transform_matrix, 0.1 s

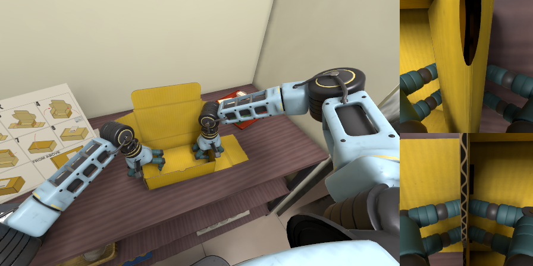R 471 -231 3, 1 0 -100, 12 99 1, 0, tips 18 -6 108, 19 8 107, -19 8 108, -19 -7 107. L 498 -8 14, -3 -23 -97, 12 97 -23, 40, tips 19 26 111, 19 -30 118, -19 -30 118, -19 26 111. Base. Camera 126 -35 574, 61 -28 -74, -42 -91 0
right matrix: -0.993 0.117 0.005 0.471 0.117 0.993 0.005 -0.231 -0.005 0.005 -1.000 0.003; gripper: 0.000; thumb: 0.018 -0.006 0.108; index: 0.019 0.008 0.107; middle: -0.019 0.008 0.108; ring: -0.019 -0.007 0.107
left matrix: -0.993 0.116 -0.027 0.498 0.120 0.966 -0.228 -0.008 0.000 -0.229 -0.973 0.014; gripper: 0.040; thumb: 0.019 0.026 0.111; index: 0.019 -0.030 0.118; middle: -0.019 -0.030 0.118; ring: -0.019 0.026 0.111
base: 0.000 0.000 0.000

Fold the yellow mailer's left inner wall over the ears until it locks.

right matrix: -0.993 0.117 0.003 0.470 0.117 0.993 0.002 -0.231 -0.002 0.002 -1.000 -0.001; thumb: 0.019 -0.003 0.106; index: 0.019 0.003 0.106; middle: -0.019 0.005 0.107; ring: -0.019 -0.003 0.105
left matrix: -0.993 0.116 -0.030 0.499 0.119 0.958 -0.260 -0.009 -0.001 -0.262 -0.965 0.016; gripper: 0.025; thumb: 0.019 0.022 0.110; index: 0.019 -0.025 0.115; middle: -0.019 -0.025 0.115; ring: -0.019 0.019 0.109
